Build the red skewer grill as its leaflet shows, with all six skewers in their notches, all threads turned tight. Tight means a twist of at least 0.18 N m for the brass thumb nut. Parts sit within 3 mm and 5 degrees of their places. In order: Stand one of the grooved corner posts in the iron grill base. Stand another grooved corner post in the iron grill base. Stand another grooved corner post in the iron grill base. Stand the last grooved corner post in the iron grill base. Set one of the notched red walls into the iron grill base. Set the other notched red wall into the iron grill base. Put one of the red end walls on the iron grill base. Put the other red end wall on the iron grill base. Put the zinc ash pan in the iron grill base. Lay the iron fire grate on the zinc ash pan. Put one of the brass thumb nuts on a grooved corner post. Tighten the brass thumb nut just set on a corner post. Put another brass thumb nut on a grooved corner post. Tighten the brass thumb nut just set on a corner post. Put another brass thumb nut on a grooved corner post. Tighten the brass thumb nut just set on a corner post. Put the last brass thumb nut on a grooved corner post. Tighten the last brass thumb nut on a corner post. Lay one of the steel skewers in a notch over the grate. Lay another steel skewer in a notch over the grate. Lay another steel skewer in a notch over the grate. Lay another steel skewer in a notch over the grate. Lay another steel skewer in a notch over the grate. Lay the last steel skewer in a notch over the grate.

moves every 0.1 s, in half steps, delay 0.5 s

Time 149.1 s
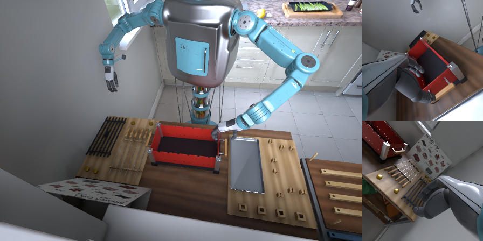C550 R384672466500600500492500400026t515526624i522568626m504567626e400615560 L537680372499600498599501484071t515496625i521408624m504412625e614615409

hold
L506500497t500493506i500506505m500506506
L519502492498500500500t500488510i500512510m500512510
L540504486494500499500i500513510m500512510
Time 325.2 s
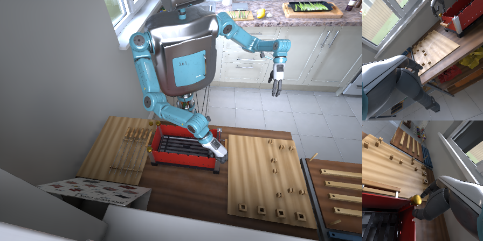C550 R526690349500600500577500436024t515519624i515574625m506544574e454653411 L616676451500600500506500600096t515513623i521396625m504394625e603655539

R527500551
R506500543
R478502516
R471502489
R479500474
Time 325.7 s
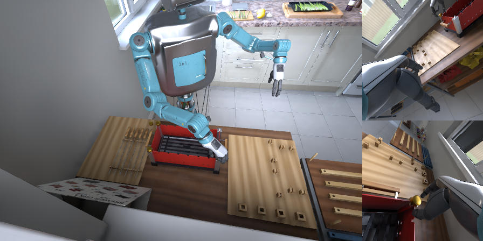C550 R527690349500600500577500436025t515519624i515574625m506544574e454653411 L616676451500600500506500600096t515513623i521396625m504394625e603655539

R473500473
R461500484
R459502506i499493500
R468502517i500489499
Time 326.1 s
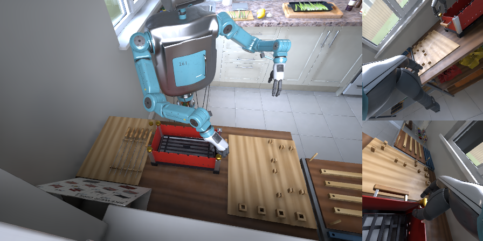C550 R529690357500600500577500436025t515519624i515574625m506544574e452657413 L616676452500600500506500600096t515513623i521396625m504394625e603656539

R503502490i501488499
R540500462i502488499
R561498492i502493500
R558500542i501499500
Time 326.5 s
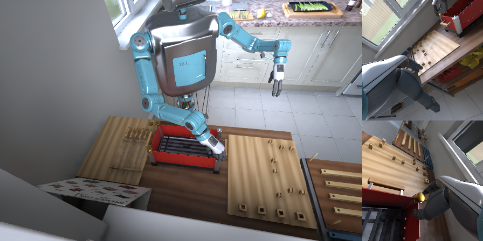C550 R524690353500600500577500436028t515519624i515581626m506544574e449656412 L617677451500600500506500600096t515513623i521396625m504394625e603656539

R521500548i500503500
R484498522i499504500
R473500489
R479502472
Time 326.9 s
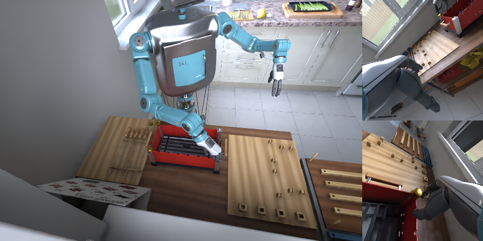C550 R522690350500600500577500436023t515519624i515572625m506543574e450655411 L616676452500600500506500600096t515513623i521396625m504394625e603656539

R473502471
R461500484e471500493
R459500508i500493500e460510500
R468500519i501490500
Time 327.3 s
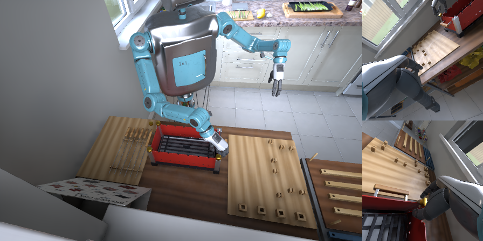C550 R529690357500600500577500436023t515519624i516572625m506544574e452657414 L616676452500600500506500600096t515513623i521396625m504394625e603655539

R505500490i502488500
R540500460i502489499
R563500493
R560500543i501499500
